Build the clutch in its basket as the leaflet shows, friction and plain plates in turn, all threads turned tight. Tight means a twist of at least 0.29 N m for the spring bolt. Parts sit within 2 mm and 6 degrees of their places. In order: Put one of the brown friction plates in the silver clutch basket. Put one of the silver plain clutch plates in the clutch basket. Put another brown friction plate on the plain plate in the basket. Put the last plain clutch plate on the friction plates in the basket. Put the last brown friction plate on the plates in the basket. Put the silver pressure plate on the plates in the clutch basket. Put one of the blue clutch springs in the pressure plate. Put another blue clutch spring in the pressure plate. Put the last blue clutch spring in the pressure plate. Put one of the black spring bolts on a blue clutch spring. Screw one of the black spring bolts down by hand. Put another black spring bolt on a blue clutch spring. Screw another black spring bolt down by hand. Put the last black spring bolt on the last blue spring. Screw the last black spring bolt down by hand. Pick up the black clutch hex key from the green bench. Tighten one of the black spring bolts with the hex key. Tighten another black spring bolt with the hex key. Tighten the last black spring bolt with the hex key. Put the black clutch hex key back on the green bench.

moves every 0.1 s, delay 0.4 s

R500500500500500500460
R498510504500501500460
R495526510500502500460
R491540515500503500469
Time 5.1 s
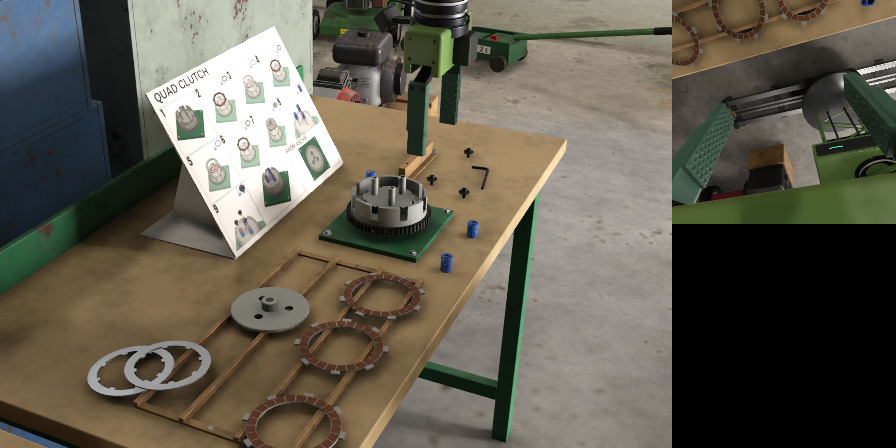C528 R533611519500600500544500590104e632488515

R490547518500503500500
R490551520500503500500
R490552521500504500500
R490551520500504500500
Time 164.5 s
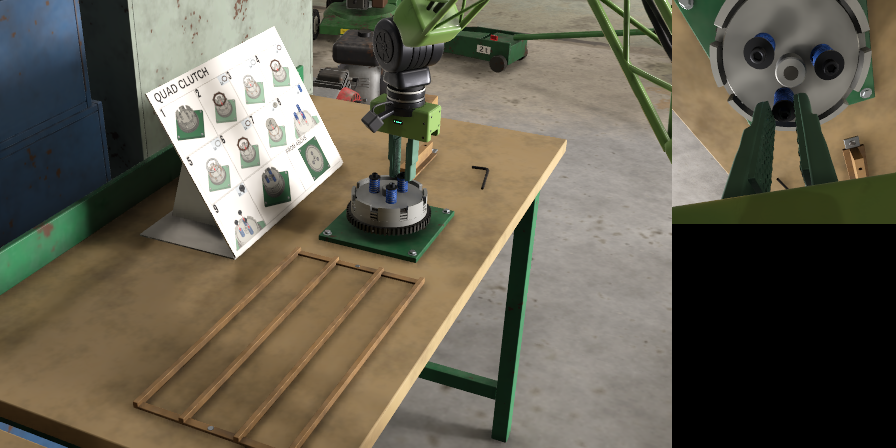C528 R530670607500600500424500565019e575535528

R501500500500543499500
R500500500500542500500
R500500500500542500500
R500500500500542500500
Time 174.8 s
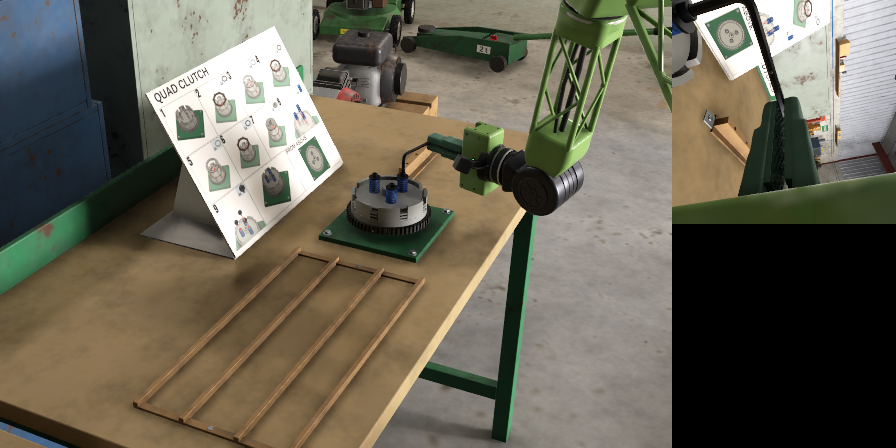C528 R540656625426499567500400498004e597547549

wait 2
R500501500500500500520
R500502500499500499500
R499504501495500494500
R499504501490500489500
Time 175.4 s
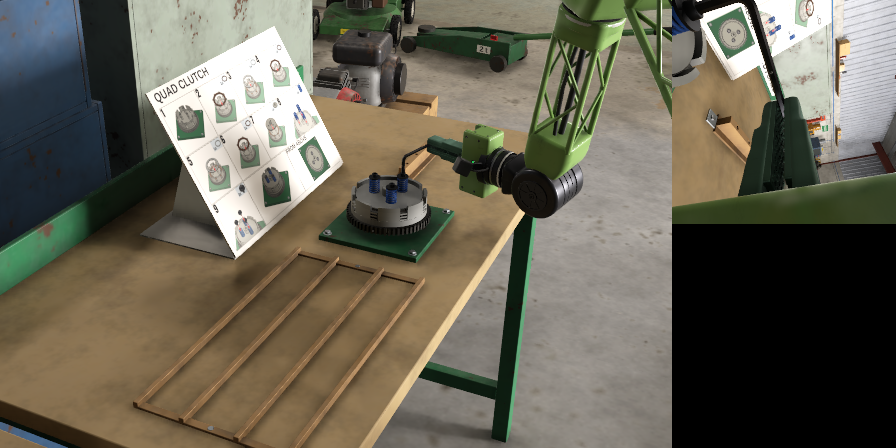C528 R540657625426499567501400498004e597547549

R499504500487500487500
R499505501487500486500
R499506501488500486500
R500506500488500486500
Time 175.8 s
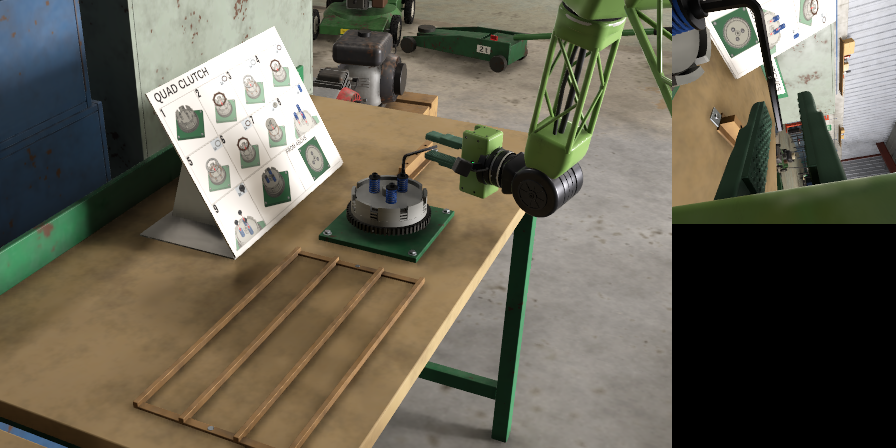C528 R540658626426503567497400502026e598546548

R500505500488500486500
R501504499489500487500
R501502499493501492500
hold
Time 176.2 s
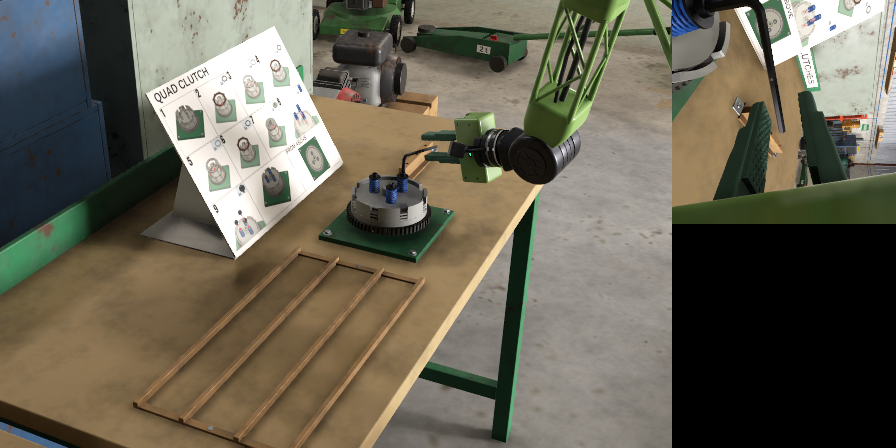C528 R539660626429532563476405521026e599535538

R500501500499500499500
R500500500500500499486
R500499500500500500500
hold
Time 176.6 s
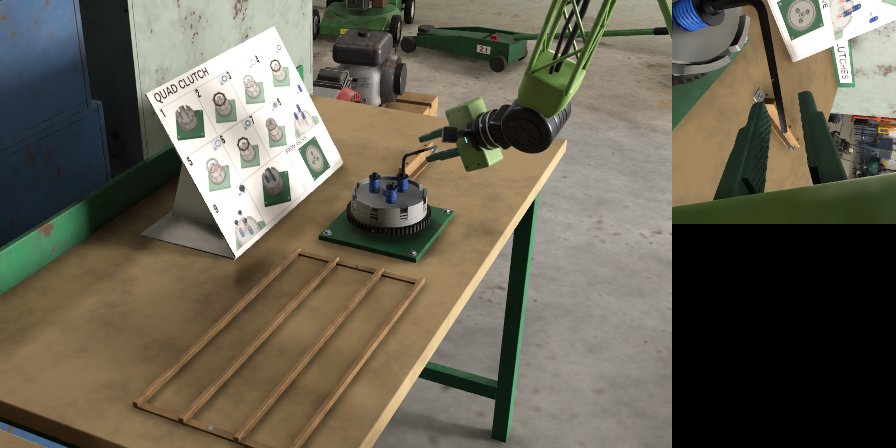C528 R540661626436549558464413533026e599530534

hold
R499499500500500500488
R500497500
R500496500
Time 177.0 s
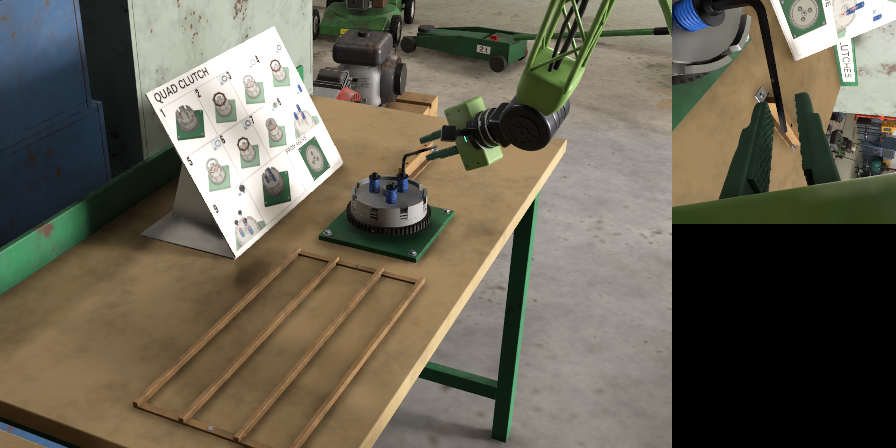C528 R540661626436550558463413534012e599530533

R501497500
hold
hold
hold
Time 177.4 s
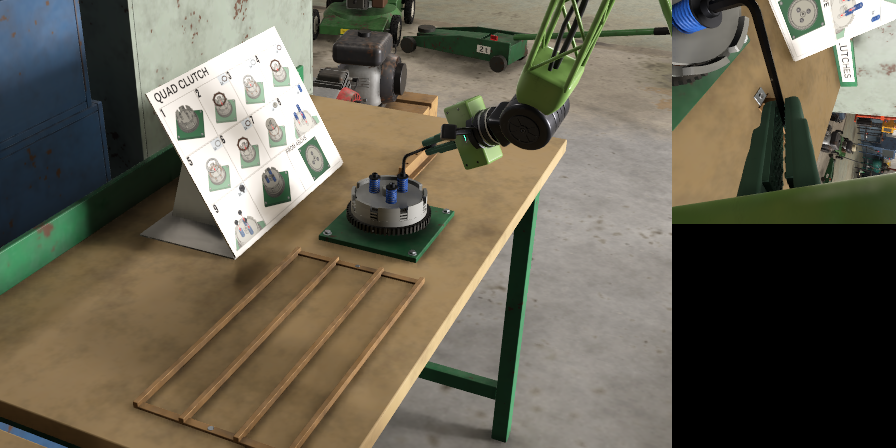C528 R540661626436550558463413534004e599530533

R503499498500503498500
R505499496499507496500
R506499496499508496500
R505500497500507498500
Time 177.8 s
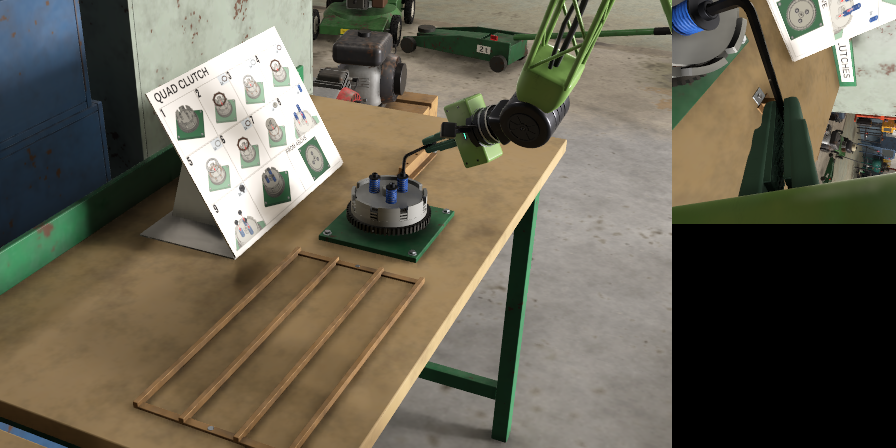C528 R539660626436550558463413534004e599529533

R504501498500505499500
R502501498500503500500
hold
hold
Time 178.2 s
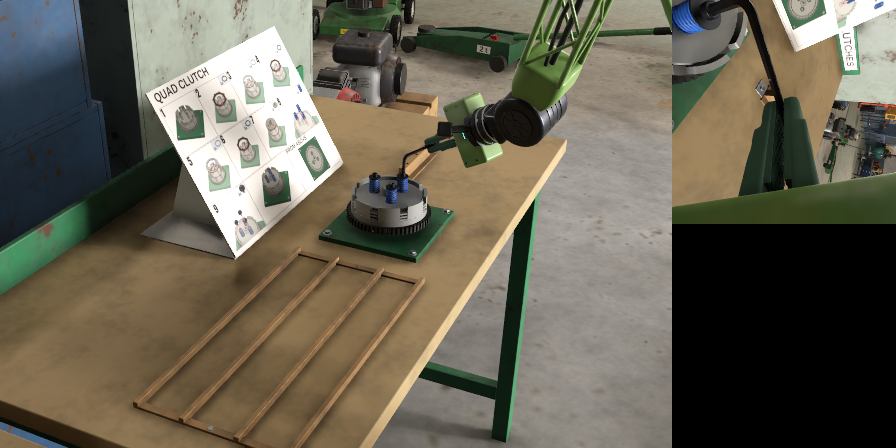C528 R541660624444553564463415538004e596527529

hold
R503500498500501499500
R504500497500503499500
R503500497
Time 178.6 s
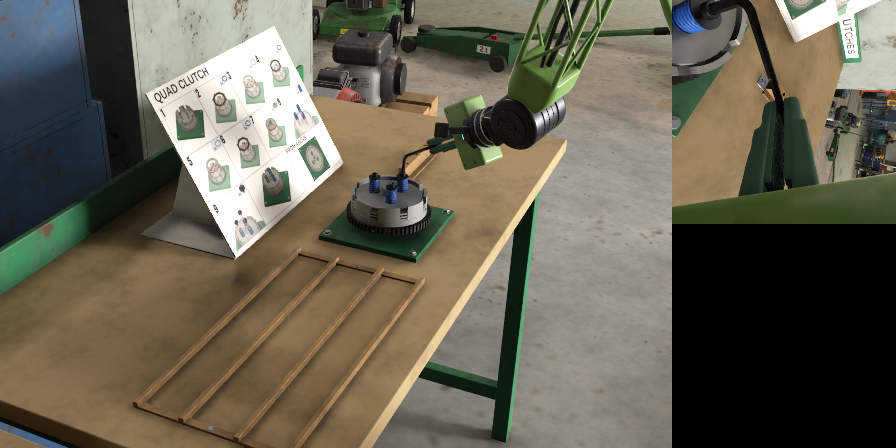C528 R542660624446552566466415539004e596526528

hold
hold
R503500497500502499500
R505500496500504499500
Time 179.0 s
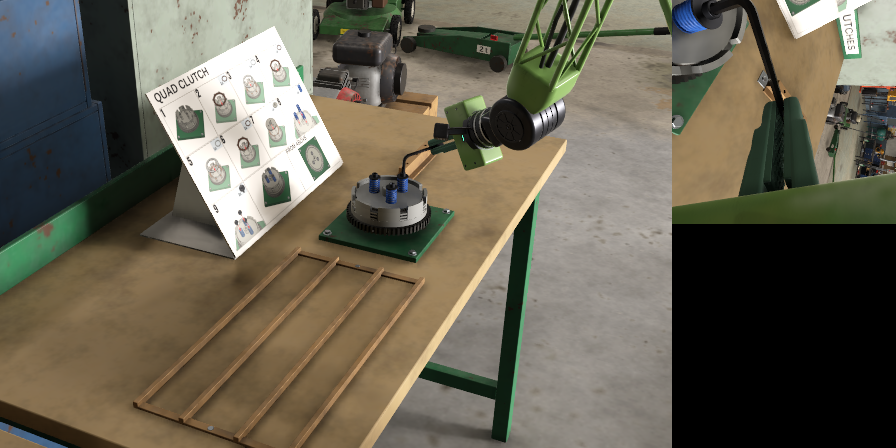C528 R543660623448552568467415540004e595526528

R504500496500503499500
hold
hold
R503500497499502499500
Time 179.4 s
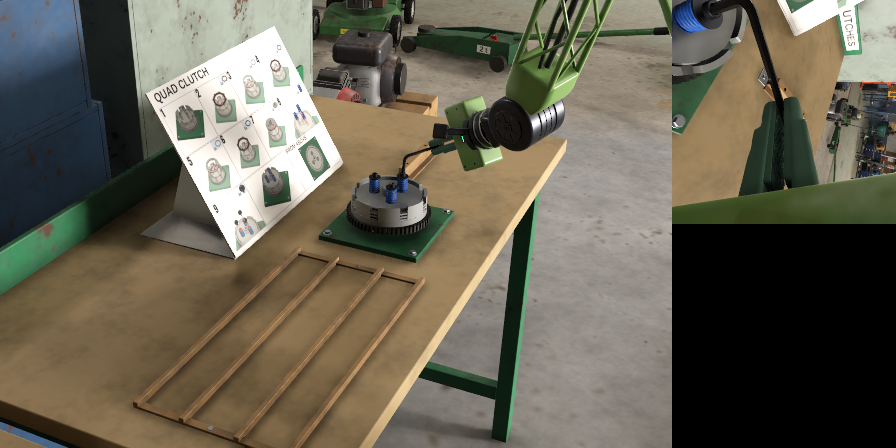C528 R543660623451552570468415541004e595526527

R504500495500505499500
R504500496500504499500
hold
hold
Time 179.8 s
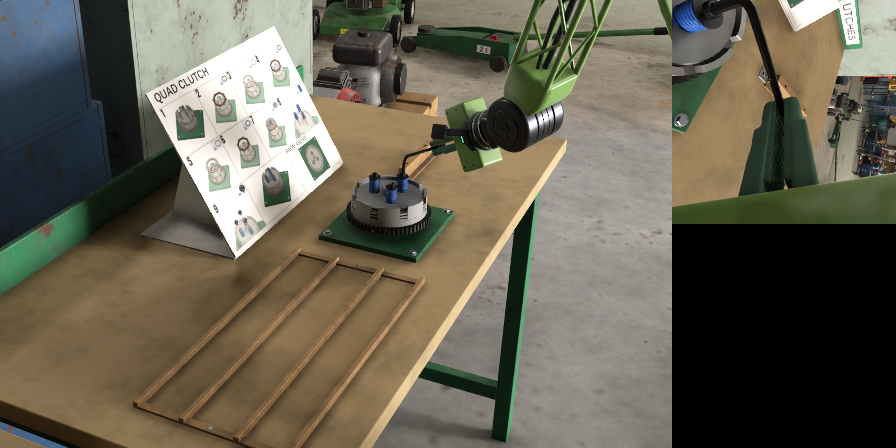C528 R544660623452552570469415542004e594525526

R503500497500502499500
R504500495500505499500
R503500496500504499500
R502500497
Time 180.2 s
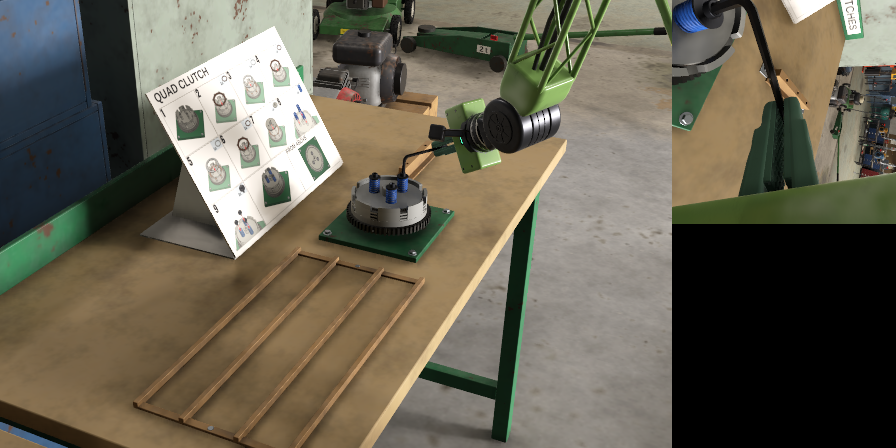C528 R544660622456552573471415544004e593525525

hold
hold
R503500497500502499500
R504500495500505499500
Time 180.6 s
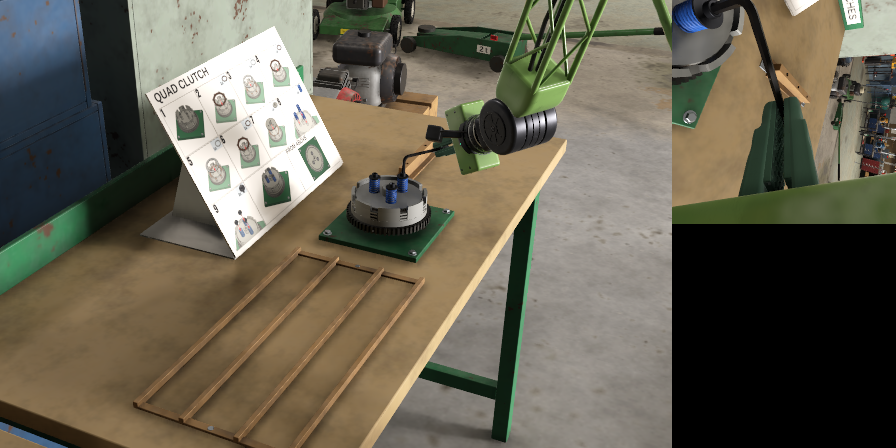C528 R545660621460552575473415545004e592524524

hold
R502500497499501500500
hold
hold
R502500496500503499500
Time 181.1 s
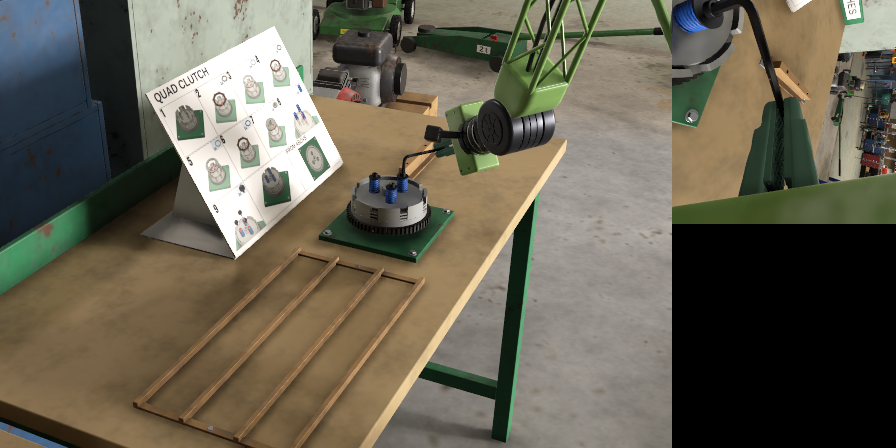C528 R546660621463552577475415546004e591524523

R504500495500505499500
hold
hold
hold
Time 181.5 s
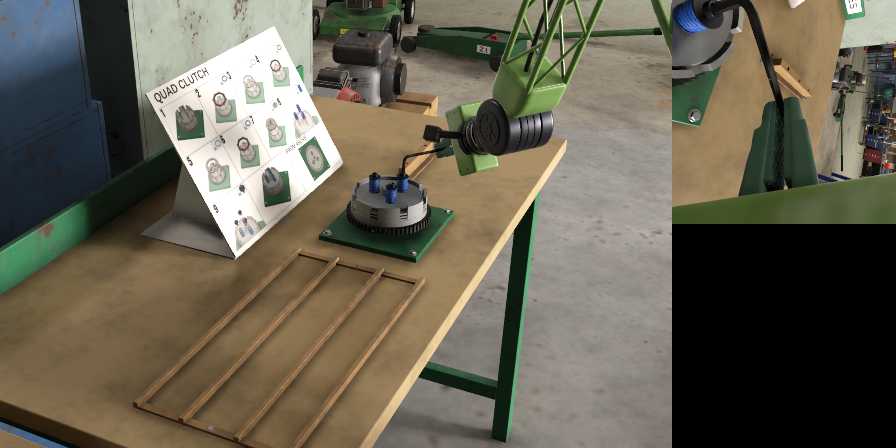C528 R546660620464552577476415547004e590524523

R502500496500503499500
R503500495500505499500
R503500496
R502500497499501500500
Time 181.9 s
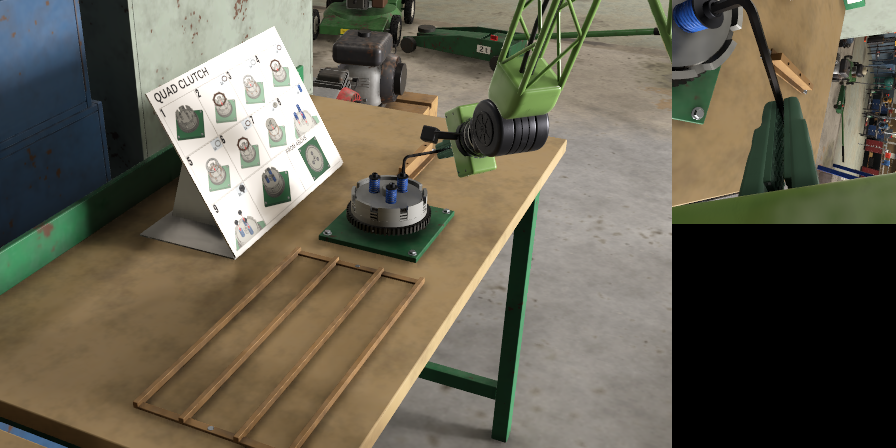C528 R547660620467552579478415548004e589524522

hold
hold
R502500496500502499500
R503500495500505499500
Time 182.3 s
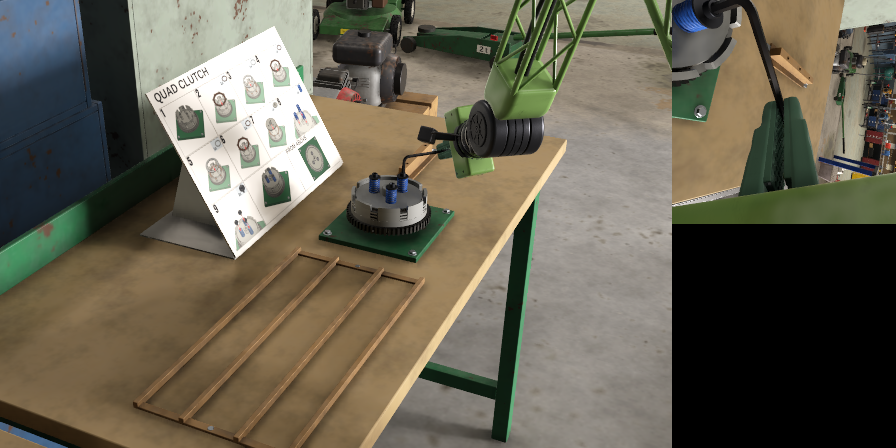C528 R547660619471552580480415548004e587523521

hold
R502500497499501500500
hold
hold
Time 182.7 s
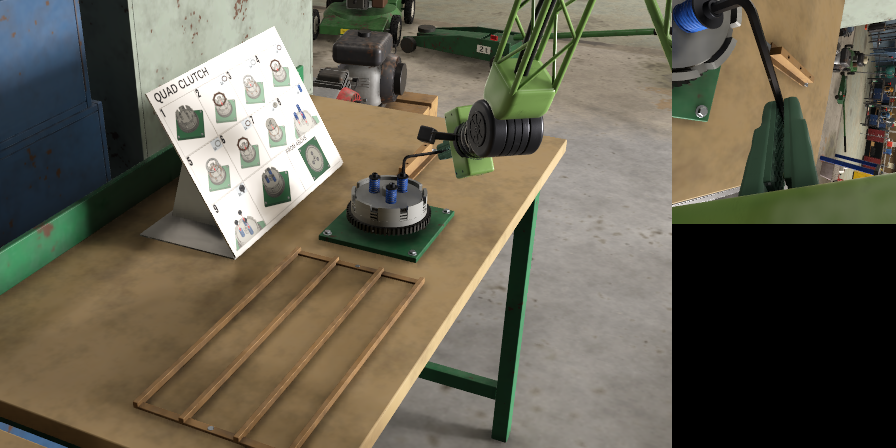C528 R547660619473552581481415549004e587523521

R502500496500502499500
R503500494500505499500
hold
hold
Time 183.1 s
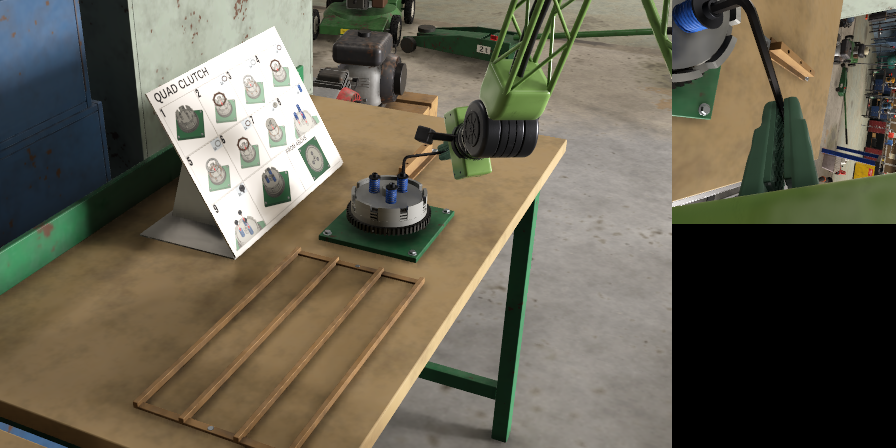C528 R548660618476552582483415550004e586523520

hold
R502500496499503499500
R503500494499505500500
R502500495500504500500
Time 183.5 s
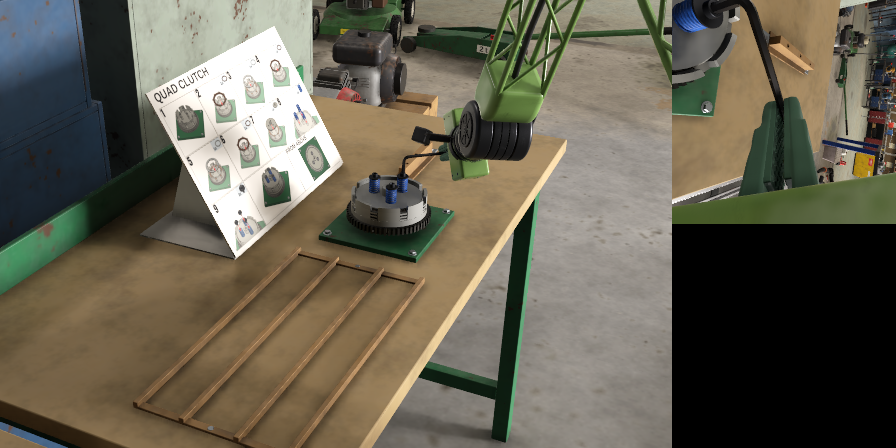C528 R548660617480552583485415550004e584523519

hold
hold
R502500496499502499500
R502500494499505499500
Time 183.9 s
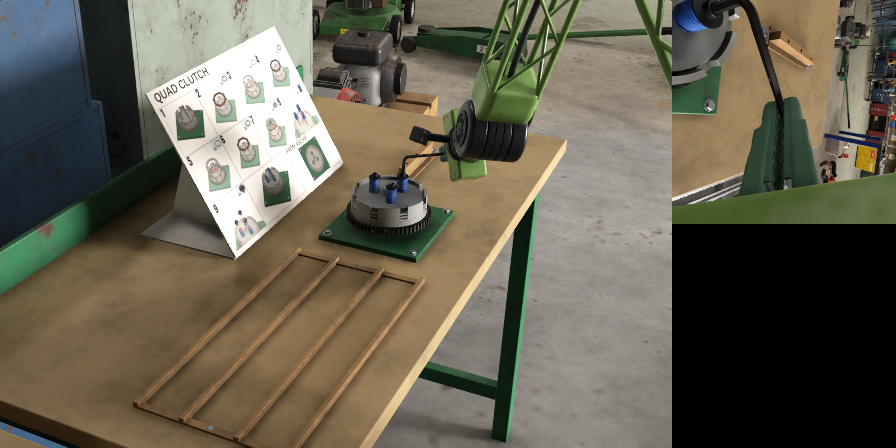C528 R549660616484552584488415551004e583523518

hold
hold
hold
R502500496500502500500
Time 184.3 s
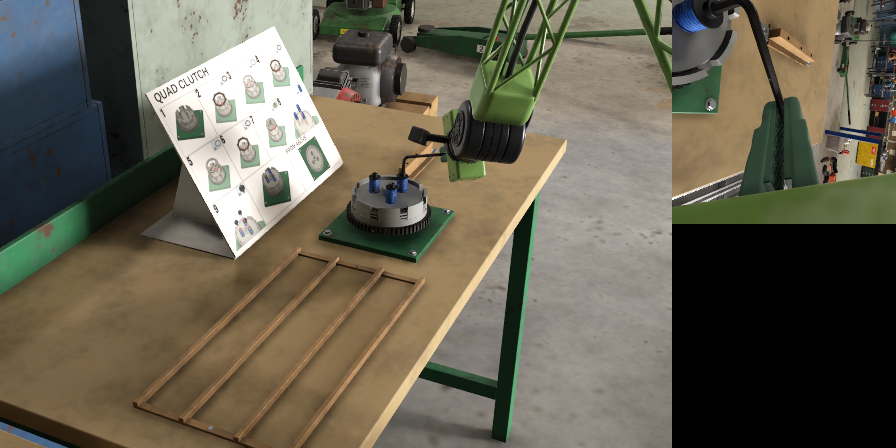C528 R549660615488553584490415552004e582523517

R502500494500505500500
R502500494
hold
hold
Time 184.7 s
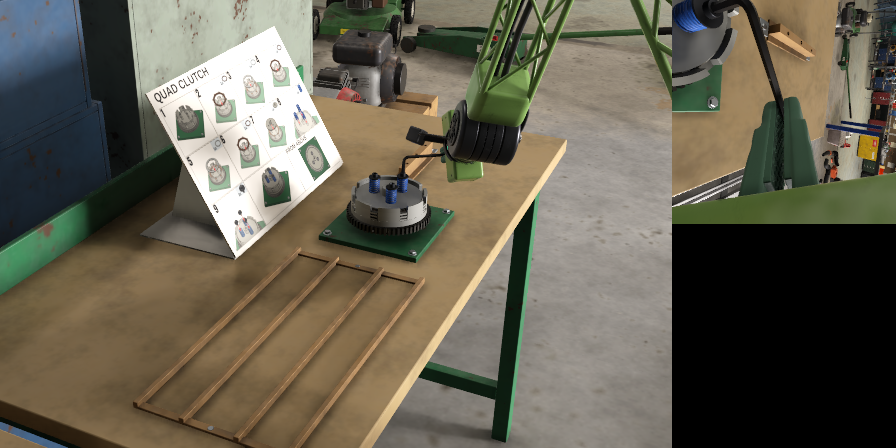C528 R549660615489553584491415552004e581523517

R501500495499502499500
R502500494499505499500
hold
R500500497500501500500
